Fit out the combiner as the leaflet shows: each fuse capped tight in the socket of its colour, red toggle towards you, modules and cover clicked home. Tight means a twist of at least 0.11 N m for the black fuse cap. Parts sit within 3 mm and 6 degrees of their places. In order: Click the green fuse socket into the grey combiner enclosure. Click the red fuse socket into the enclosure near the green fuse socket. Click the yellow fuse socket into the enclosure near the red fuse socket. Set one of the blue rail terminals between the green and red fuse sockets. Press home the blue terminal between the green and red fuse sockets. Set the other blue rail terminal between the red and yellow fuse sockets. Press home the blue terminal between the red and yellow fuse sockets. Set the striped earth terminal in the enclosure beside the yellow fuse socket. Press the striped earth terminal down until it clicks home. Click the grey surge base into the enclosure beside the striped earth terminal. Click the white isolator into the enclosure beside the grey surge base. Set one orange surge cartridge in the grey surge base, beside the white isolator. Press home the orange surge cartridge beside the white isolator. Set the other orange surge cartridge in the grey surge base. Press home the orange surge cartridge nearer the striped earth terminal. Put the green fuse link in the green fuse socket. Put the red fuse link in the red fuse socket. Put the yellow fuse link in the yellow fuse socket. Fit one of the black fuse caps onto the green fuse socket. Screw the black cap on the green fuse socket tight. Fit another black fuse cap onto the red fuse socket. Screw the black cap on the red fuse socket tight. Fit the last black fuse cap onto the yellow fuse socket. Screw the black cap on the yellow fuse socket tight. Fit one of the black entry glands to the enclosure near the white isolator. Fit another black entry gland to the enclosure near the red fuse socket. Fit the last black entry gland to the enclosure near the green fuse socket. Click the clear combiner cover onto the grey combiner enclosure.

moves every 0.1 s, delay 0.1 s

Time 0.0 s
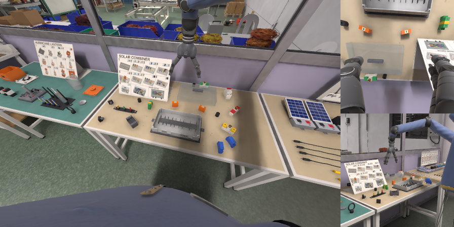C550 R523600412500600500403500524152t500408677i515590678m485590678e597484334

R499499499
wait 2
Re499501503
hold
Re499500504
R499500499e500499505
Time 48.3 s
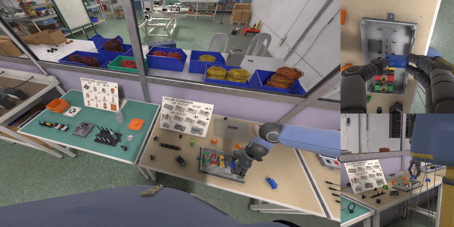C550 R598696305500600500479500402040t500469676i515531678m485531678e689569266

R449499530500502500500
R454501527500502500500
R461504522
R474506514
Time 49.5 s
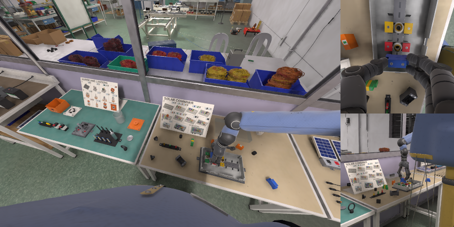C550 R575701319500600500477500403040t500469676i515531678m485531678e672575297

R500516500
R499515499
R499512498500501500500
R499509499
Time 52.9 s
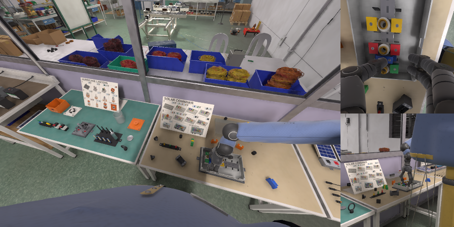C550 R573710312501600503477504403047t500465677i515535678m485535678e672583296

R501485498
R507471498t500495501i500503500m500503500
R525473493498498500500t500492498i500509500m500509500
R543487485499495500500i500508500e534479447
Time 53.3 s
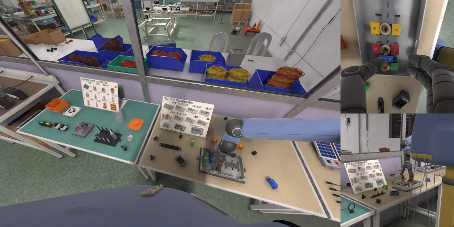C550 R578701309500600500478500402055t500460679i515537678m485537678e677576289

R552496481499493500500m500506500e537482435
R553499481500492500500e533486430
R553500483500491500500e529487428
R552500483500490500500e522489429
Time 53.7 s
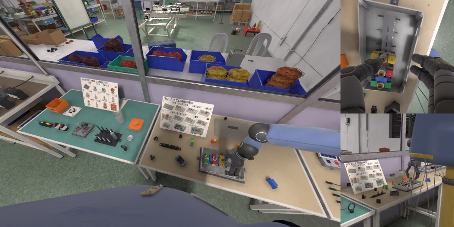C550 R602701302500600500490500400065t500455677i515543678m485543678e690569261

R553500482500490499500e519489429
R553500481500490500500e514488430
R553500481500489500500e510488433
R553500482501489499500e506490436
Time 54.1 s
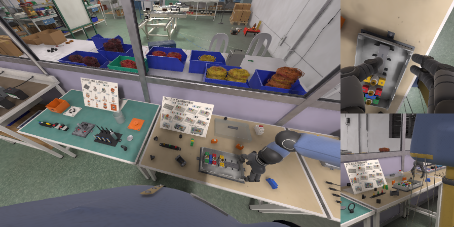C550 R626702294500600499507499400065t500455677i515543678m485543678e697564231

R553500483501490499500e503491440
R553500483500490500500e500493444
R553500482500490500500e498493448
R552500482501492499500
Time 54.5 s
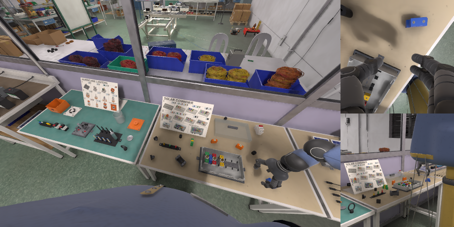C550 R650702287499600499522500402065t500455677i515543678m485543678e697560207

R546499484501494499500
R538499486500495499500
R527499491500497499500
R516499495500498499500
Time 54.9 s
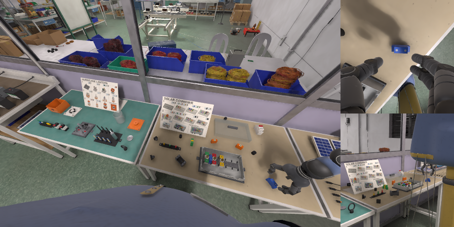C550 R668702282500600500529500404065t500455677i515543678m485543678e695559194

R506499497
R501499499
hold
hold
R499505500
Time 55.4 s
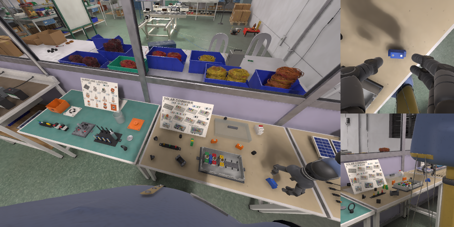C550 R670702281500600500530500405065t500455677i515543678m485543678e695559193

R500512500t500505500i500496500m500496500
R500520500i500495500m500495500
R500524500500499500500t500506500m500495500
R500521500t500503499i500498500m500498500
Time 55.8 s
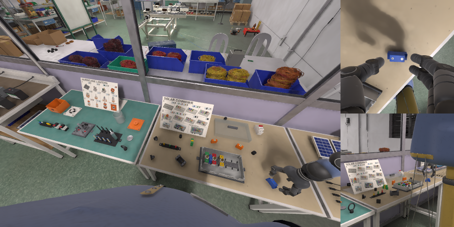C550 R670711282500600500531500405057t500460677i515539678m485539678e696560198

R499515499t500506498i500496499m500496499
R499506499501500500500t500501500i500499500m500499500
hold
Rt500498501
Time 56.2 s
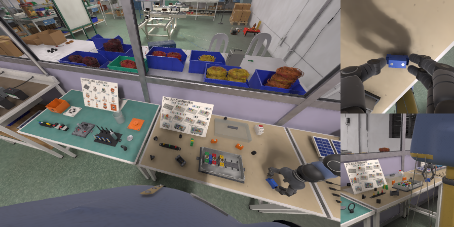C550 R670716281500600500531500405052t500462676i515537678m485537678e696561200

Rt500504500i500496500m500496500
Rt500512500i500488500m500488500
Rt500512500
Rt500502500i500499500m500499500
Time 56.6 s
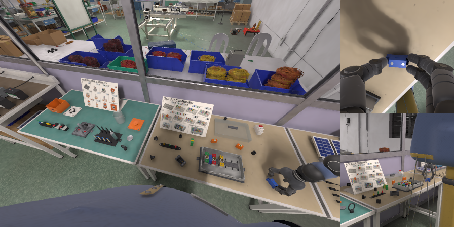C550 R670716282500600500531500405038t500470677i515529678m485530678e696561200

Rt500503498i500500499m500498499
Rt500506497i500497498m500495498
R499499499t500508497i500495498m500493498
Rt500508498i500494499m500492498
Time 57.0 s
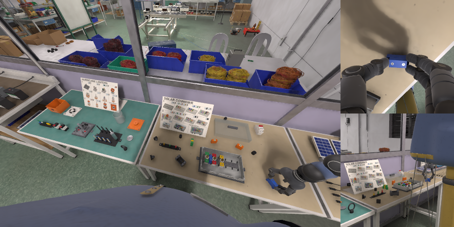C550 R670716281500600500531500405037t500471676i515529677m485531678e696561200

hold
hold
R499492499i500496499
R498485500t500504499i500498500m500495499
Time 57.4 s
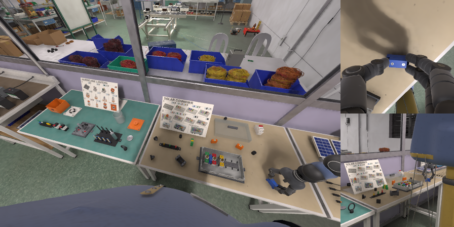C550 R670715281500600500531500405036t500471676i515528677m485530678e696561199

R493474502
R485467505500501500500t500505499
R470472513500504500500t500506499i500496499m500494499
R455483520499507500500m500493499e505502531
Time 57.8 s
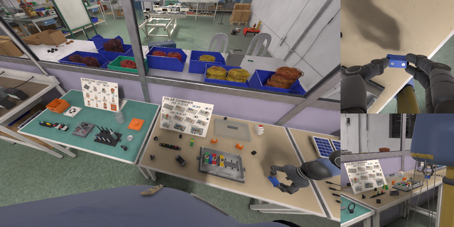C550 R663703285500600501529501404036t500471676i515529678m485531678e696560198

R448491523499509500500t500507498i500495499e505503544
R448493524499510500500t500508498i500494499m500491498
R447494522499511501500
R447494523499512500500
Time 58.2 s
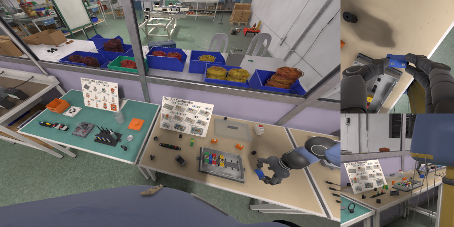C550 R641700294500600500514500401036t500471676i515528678m485530678e697562218

R447494522499513500500e497507557
R446494523499513501500e494505559
R447493523499512501500e490507559
R447494522500512500500e488507558
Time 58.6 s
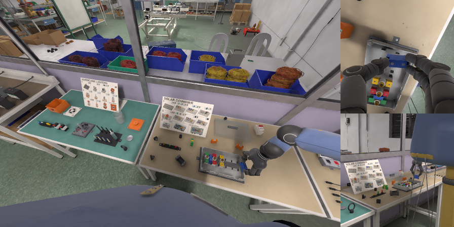C550 R618698305500600498494498400036t500471676i515528678m485530678e694565246

R447494522500511500500e484508559
R448495522499509501500e481507558
R453498519499507501500e480507552
R461500516500504500500
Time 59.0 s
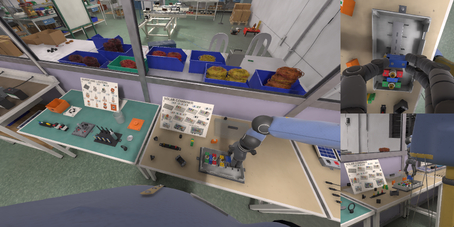C550 R596697314499600498480498402036t500471676i515528678m485530678e686568273

R474504510
R486506505t500507498i500496499m500493498
Rt500506498i500497499m500494498
R498500500
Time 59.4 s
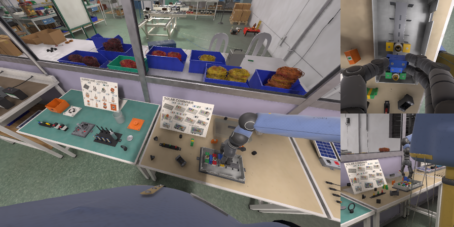C550 R589699317499600498479498402036t500471676i515528678m485530678e681570282

Rt500506499m500494499
hold
R499499500
R499502499500501500500
